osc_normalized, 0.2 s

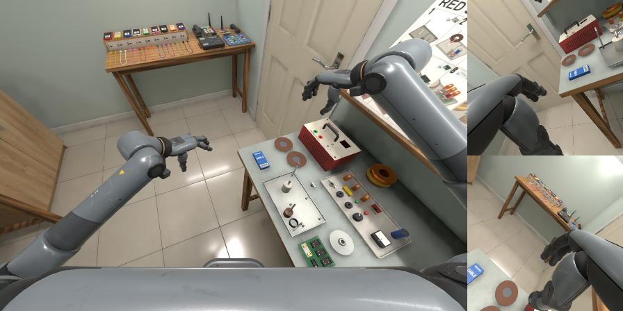R 587 -265 1111, 11 6 -99, 86 50 13, 57, tips 17 10 123, 27 84 125, 6 84 125, -16 83 121. L 486 137 948, 15 -15 -98, -70 69 -21, 96, tips 16 13 122, 29 -106 124, 6 -107 125, -13 -40 67. Base. Head 0 54. Camera 122 0 1468, 58 0 -81, 0 -100 0

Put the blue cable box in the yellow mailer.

[0.000, 0.000, 0.000, 0.000, 0.000, 0.000, -0.18, 0.000, 0.000, 0.000, 0.000, 0.000, 0.000, 0.000, 0.000, 0.000, 0.000, 0.000, 0.000, 0.002, -0.010, -0.003, 0.000, 0.000, -0.007, -1.00, 0.000, -0.010, 0.003, 0.000, 0.000, 0.000, 0.000, 0.000, 0.000, 0.000, 0.000, 0.000, 0.000, 0.000, -0.001, 0.000, 0.000]
